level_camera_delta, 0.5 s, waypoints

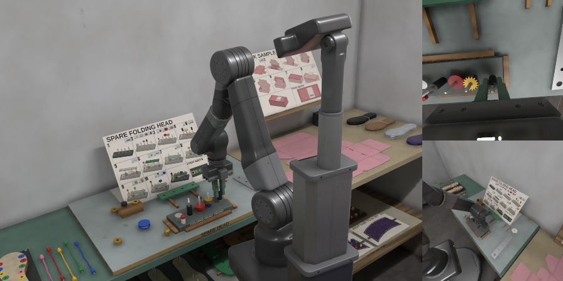R -25 818 1401, 0 100 0, 84 0 55, 18. Base. Camera 1699, -3 39 92, 100 7 0

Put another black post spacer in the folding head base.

R500515500500500500510 B500500500
